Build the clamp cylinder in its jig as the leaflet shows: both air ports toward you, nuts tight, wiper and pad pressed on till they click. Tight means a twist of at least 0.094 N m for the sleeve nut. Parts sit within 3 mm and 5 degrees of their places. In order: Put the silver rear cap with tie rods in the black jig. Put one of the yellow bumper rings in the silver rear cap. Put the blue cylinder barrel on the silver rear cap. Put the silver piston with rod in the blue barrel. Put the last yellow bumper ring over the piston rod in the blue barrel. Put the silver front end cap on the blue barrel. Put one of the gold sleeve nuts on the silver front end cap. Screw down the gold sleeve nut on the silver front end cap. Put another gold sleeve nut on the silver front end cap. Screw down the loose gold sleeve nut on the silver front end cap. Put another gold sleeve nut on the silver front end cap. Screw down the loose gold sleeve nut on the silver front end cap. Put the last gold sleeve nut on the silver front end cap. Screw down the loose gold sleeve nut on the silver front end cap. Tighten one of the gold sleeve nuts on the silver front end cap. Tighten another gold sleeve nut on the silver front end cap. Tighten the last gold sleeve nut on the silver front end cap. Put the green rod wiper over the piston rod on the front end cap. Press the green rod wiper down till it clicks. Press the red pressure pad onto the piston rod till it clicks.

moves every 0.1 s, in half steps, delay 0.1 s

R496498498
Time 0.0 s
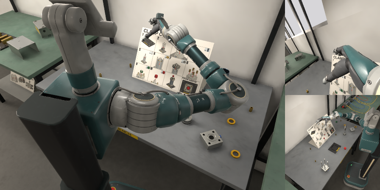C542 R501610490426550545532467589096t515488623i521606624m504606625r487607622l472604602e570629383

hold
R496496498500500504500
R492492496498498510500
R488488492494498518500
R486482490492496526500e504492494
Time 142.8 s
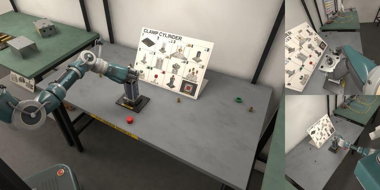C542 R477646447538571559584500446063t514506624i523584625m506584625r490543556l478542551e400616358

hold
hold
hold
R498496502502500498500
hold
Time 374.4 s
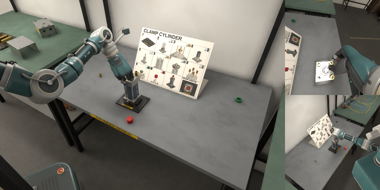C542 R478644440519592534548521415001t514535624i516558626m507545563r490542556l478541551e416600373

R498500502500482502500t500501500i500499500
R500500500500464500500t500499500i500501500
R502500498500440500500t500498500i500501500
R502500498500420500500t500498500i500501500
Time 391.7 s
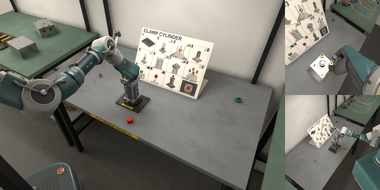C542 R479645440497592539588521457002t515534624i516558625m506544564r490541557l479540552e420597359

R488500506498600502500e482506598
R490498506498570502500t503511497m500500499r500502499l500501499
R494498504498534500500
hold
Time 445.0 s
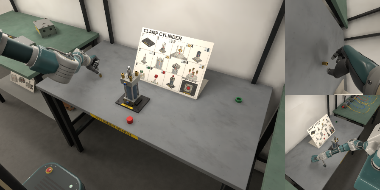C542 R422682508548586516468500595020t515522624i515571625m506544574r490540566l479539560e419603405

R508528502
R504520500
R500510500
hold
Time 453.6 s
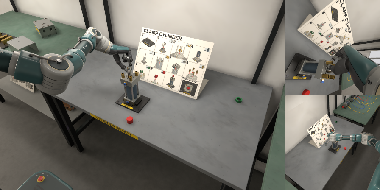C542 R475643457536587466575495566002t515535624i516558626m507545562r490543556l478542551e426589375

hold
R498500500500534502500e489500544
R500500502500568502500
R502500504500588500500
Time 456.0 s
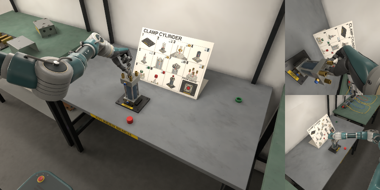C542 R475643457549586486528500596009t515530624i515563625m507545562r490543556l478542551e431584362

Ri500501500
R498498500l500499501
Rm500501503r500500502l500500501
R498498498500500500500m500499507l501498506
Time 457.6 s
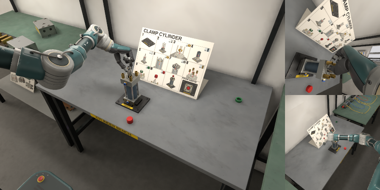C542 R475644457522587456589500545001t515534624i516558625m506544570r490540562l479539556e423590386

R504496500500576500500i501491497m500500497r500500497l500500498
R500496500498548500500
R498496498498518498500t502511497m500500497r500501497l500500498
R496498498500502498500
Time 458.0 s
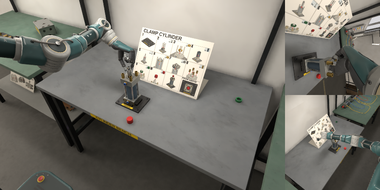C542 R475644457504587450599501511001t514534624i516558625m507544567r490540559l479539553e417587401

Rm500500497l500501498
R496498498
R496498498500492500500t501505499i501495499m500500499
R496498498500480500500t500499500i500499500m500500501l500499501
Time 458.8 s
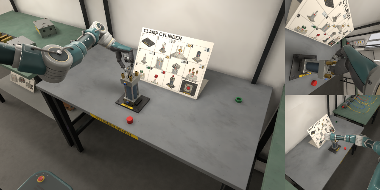C542 R475643457527587458585500553005t515531624i516560625m507544566r490541557l478539553e424589383

R488500492500386500500t500499500
R490500492500390500500
R492498496502416500500
R496496498502456500500i499500499
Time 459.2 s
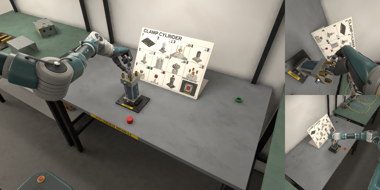C542 R475643457548586482535500594007t515531624i516562626m507544566r490541557l478539553e430585364

R496498502502486502500
hold
Ri500501500m500500501r500500502l501500501
Rt500503500i500500501m499500508r500500509l501500507
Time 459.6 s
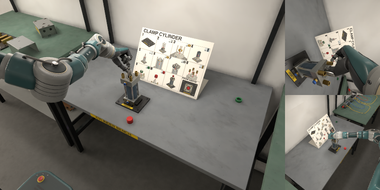C542 R475643457549586489524499597007t515531624i515562625m507544566r490540558l478539553e432583360

R498498498500502500500t500505500i500498501
R498498498500506500500t500505500i500496500
R498498500500512500500t500505500i501494500
R498498502500520500500t499500500
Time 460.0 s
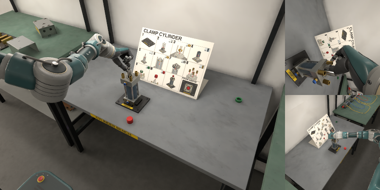C542 R475643457549586487526499597003t515534625i516560626m506544574r490540566l479539559e432583360

R498498504500538500500t500504498i501496498r500500499
R500500504500558498500t501509497i501492497m500500497r500500497l500500498e483524558
R500498504500576498500t501513496i501490496
R502496504500586500500t502512496m500500497r500500497l501500497
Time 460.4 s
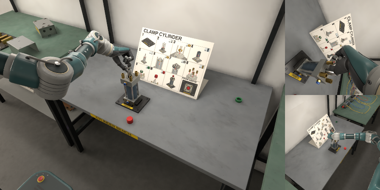C542 R475643457542587474554499584001t515535624i516558625m506544573r490541564l479539558e430586366

R502498504500590500500m500500497r500500497
R504496504498590500500i502490497m500500497r500500497l501501497
R504496502498584498500m500500497r500500497
R504496500498574498500
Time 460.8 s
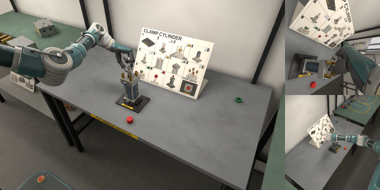C542 R475644457515587453595501531001t515535624i516558625m506544569r490540560l479540555e420590392

R500496500500548498500m500500497r500501497l500500498
hold
Rm500500497r499501498l500500498
hold
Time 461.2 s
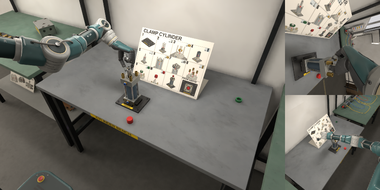C542 R475644457505587451599500511001t515535624i517558625m506544566r490541558l479540553e417588401

Rt503512496m500500497r499501498l500501499
hold
hold
R496496500m500501500r500501499l500501499
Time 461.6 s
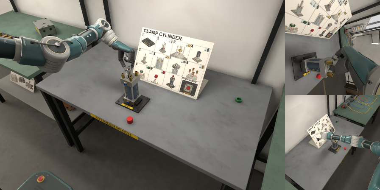C542 R475644457505587451599500511001t516535624i517558625m506544563r490542556l478541552e417588401

hold
hold
R496496500500486500500t501509498i500493498
R494496500500470500500t500503499i500498499e521506458
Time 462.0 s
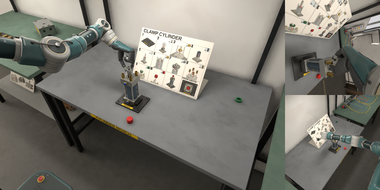C542 R475644457505587451599500511002t516535624i516558625m506545563r490543556l478542551e417588401

R492496498500442500500t500499500i500501500
R490498496500418500500t500499500
R490498492500398500500t500499500i500502500
R490500490500388500500t500498500i500502500e544478367
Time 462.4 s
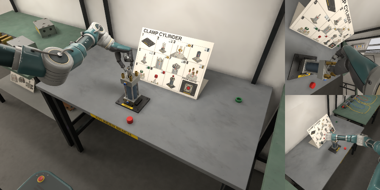C542 R475643457531587461579499561006t516532625i516560626m506545563r490543556l478542551e425590379

R490500490500388500500t500498500i500503500e540462379
R492500492500400500500e532456403
R494500494502438500500m500500502r500499502l500499501
R498498498502474500500i499501500m500499505r500499504l500500503
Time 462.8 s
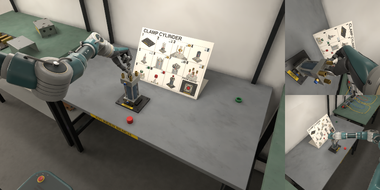C542 R475643457550586487526499597009t516531625i516563626m506545564r490542556l478542551e432583360

Rt499499500m500500504r500499503l500499503
Rm500499506r500497504
Rm500499505r500497504l501498504
hold
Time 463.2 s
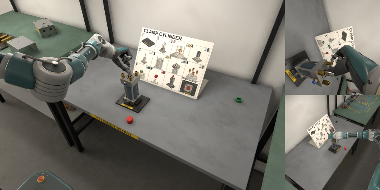C542 R475643457550586489523499597009t515530625i515564626m506544570r490540561l478541554e432582359

Rm500500503r500500502
R498500498r500500502l500500502
R498500496m500500502r500501501
Rr500501501l500500502
Rr500501501l501500501
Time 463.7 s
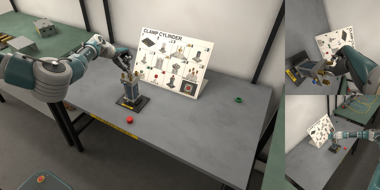C542 R475643457550586489524499597009t515530624i515564626m506543574r490539564l478539558e432582359

hold
Rr500501501
Rt500505500i501494500
R498498500500504500500r500500501
R498498502500508500500t500505500i501494500
R496498502500514500500t500505500i500499499
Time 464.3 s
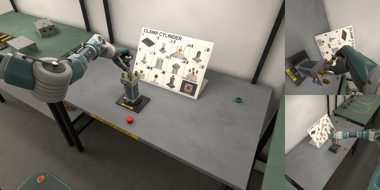C542 R475643457549586488525499597003t515534625i516560626m506543574r490540566l479539559e432582359

R496498502500528500500t500502499i500495498
R498500504500550500500t501507497i501491497m500500499r500500499l500500499
R500500506500568500500t501510496i502487496m500500497r500500497l500500497
R500498506500582500500t501511497i502487496
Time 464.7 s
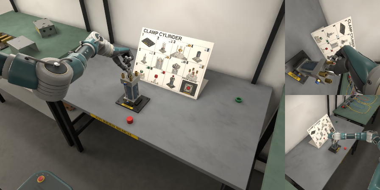C542 R475643457544587477548499588001t515535624i516559625m506544573r490540565l479539559e430586364

R502496504498588500500m500500497r500500497l501500497e468518605
R502498502498590500500t502511496m500500497r500500497
R504498502498586498500m500500497l501501498
R504498500500582498500m500500497r500500497l500500498
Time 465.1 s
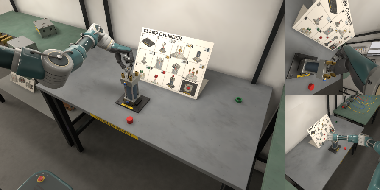C542 R475644457519587454592500538001t515535624i516557625m506544569r490540561l479540555e422590389

R500496500500562500500
R498496498500532500500t502512497i501490497m500500497r500501497l500500498
hold
Rm500500497
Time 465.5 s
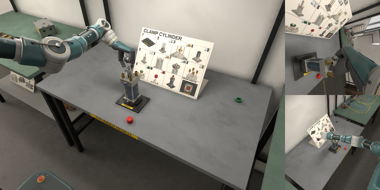C542 R475644457505587451599501511001t515535624i516558626m506544566r490540558l479540553e417588400

Rt502512496m500500497r500501499l500501499
Rt501509497i501492497m500500498
R496498500498488500500t500503499i500497499m500500501
R494498498500470498500t500499500i500501500r500499501l500499501
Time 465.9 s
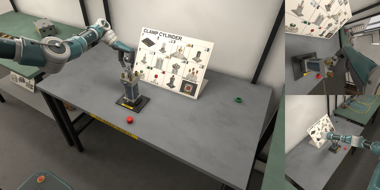C542 R475644457506587451599501514002t515534624i516558626m507544564r490541557l478541552e418588399

R492498498500442498500t500499500i500501500m500500502e531514421
R490498496500418500500t500499500i500502500e542508391
R490500494500398500500t500498500i500502500e546496373
R490500492500388500500t500496500i500504500e544480367
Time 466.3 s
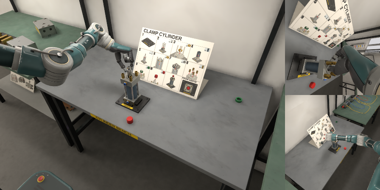C542 R475643457527587458585500553005t515532625i516560626m507544565r491540558l478540553e423590386

R490500492500388502500i499503500
R490498492500400502500t500499500i499503500m500500501r500500501l501500501
R494496496502436500500m500499505r500500502l501499504
hold
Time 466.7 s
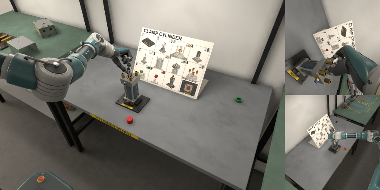C542 R475643456549586487526499597009t516530624i515564626m507544567r491540559l479539554e432583360

Rt499500500r500500502l500500503
R498500500i500499500r500500502
Rt499500500r500500502
Rt499505500i501493500m500501504r499500505l500500503
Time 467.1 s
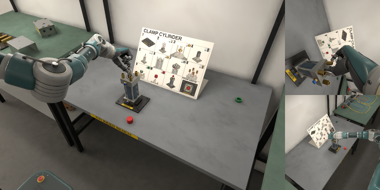C542 R475643457550586489524499597009t515530624i515565626m507543570r491540562l479539557e432583359

R496498500500502500500
R496498500500508500500t500505500i501492499
R496498502500514500500t500505500i500498499r500500501
R498500502500528500500t501503499i501494498
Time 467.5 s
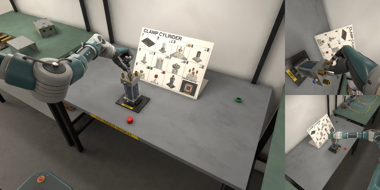C542 R475643457549586486529499596002t515534625i516559626m507544574r490540566l479539560e431584360

R498500502500550500500t501507497i502490497m500500498r500500498l500500498
R500498504500570500500t501511496i502486496m500500497r500500497l501500497
R502498506500582500500m500500497r500500497e472526592
R502498504500586500500t502510497m500500497r500500497l501501497
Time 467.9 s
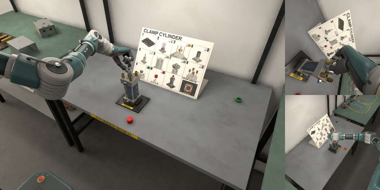C542 R475644457537587468566499575001t514535624i516558626m507544571r490540563l479539557e427589373

R502498502498588498500m500500497r500500497
R504498502498588500500t502511496m500500497r500500497l500500498
R504498500498584500500m500500497r500501497l500500498
R502498500500562500500
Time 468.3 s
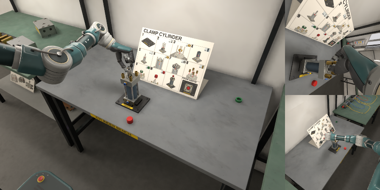C542 R475644457515587453595501531001t515534624i516557626m507544568r490540560l479540555e421590389

R498496498500532498500i502490496m500500497r500501497l500501498
hold
Rt502512496i502489496m500500497r500501498l500501498
hold
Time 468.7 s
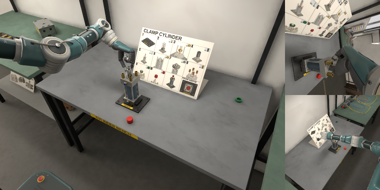C542 R475644457505587451599500511001t515534624i516557626m507544564r490541557l478541552e417588400

hold
Rm500501499r500502499l500501499
R496496500
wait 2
R494496500500486500500t501506498i501494498
R492496500500470500500t500501500i500499500
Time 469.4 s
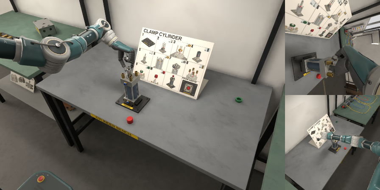C542 R475644457507587451599500514002t515534624i516558626m507545563r490543556l478542551e417588399

R492496498500442500500t500499500i500501500e531512425
R490498498500418500500t500498500i500501500e540508395
R490500494498398500500t500498500i500502500e544498371
R488500492500388500500t500498500i500502500e544482367
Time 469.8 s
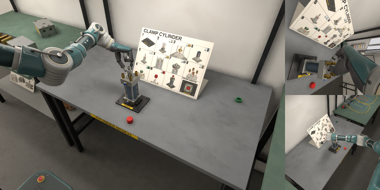C542 R475643457531587461579500561006t515531624i516560626m507545563r490543556l478542551e425590380

R490500490500388500500t500497499i500502499e542464377
R492498490500400500500t500498500i500503500m500500502r500499502l500499501
R496498494502436500500t500500501i499503500m500498504r500498504l501498505
Rt500501501m499498507r500497505l500499503
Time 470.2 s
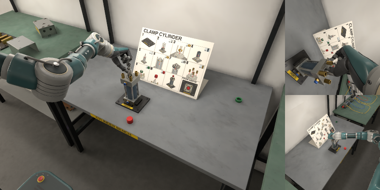C542 R475643457550586487526499597010t515529624i516563626m507545565r490542558l478541552e432583360

Rr500499506l501499505
Rm500500505l501499504
Rm500500502r500500503
Rm500500502r500500502l500500502
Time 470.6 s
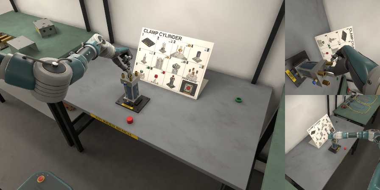C542 R475643457550586489524499597009t515530625i515565626m506543571r490541564l479539558e432583359

Rm500500502r500500502l500500502
R498500498m500500502
Rm500501502
hold
Rt500499500
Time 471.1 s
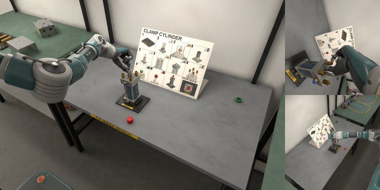C542 R475643457549586489524499597009t515530625i515564626m506544574r490541566l479539560e432583359

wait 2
R496500500500502500500t500506500i501494500
R496500500500504500500
R496498500500510500500t500506500i501493500
R498496500500520500500t500500499i501493500
R498498502500540500500t500505498i500494498
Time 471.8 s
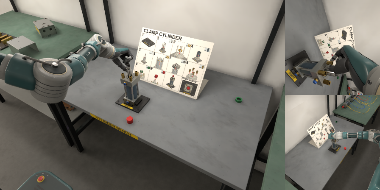C542 R475643457549586487528499596002t515534625i516560627m506544574r490541566l479539560e431584361

R500500504500560500500t501509497i501491496m500500497r500500498l500500498
R500498504498576500500t501513496i502488494r500500497
R502496504498584500500m500500497l501500497
R502496504500588498500i502488496m500500497r500500497
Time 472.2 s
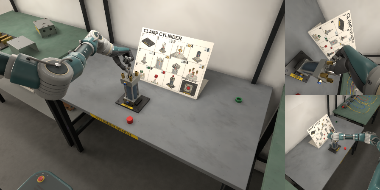C542 R475644457537587468566500575001t515535624i516558625m506544572r490541563l479539558e426590375

R502496502500590498500m500500497l501501498e464500617
R504496502500586498500m500500497r499500497l500500498
R504496500498576500500
R500496498498546500500i501489496m500500497r500500497l500500498
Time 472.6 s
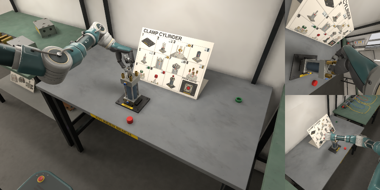C542 R475644457515587453595500531001t514535624i516558625m506544568r490541561l479540555e420590392

R498496498500518498500
Rm500500497r500501497l500501498
hold
Rm500501497l500501498
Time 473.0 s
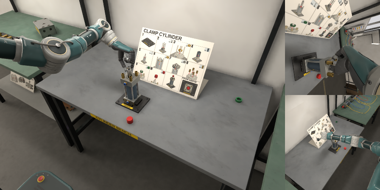C542 R475644457505587451599500511001t515535624i516558625m507544565r490541558l479540553e417588400

R496496500500494500500t501506498i501494498m500500499l500500499
R494496498500480500500t499500500i500500501m500500501r500500501l500499501
R494496498500456500500t500499500i500501500
R492498496500430500500t500499500i500501500
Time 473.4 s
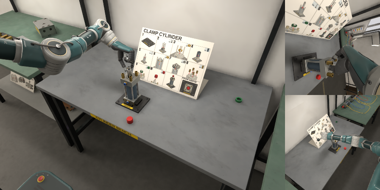C542 R475644457508587451599500517002t515534624i516559626m507545564r490541557l478541552e418589398

R490500494500408500500t500498500i500502499m500500501e542504383
R488500492500392500500t500498500i500503500e546486367
R490500492500386500500t500497500i500503500e544470371
R490500492500390500500t500498500i499502500e538460389
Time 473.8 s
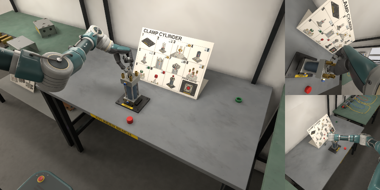C542 R475643457538586467566499575007t515531625i516562626m507545565r490541558l478540553e428588369

R492498494500416500500m500500501r500499501l501500501
R494498498502456500500m500498503r500500502l500500503
Rr500500502
Rm500500502r500500502l500500502
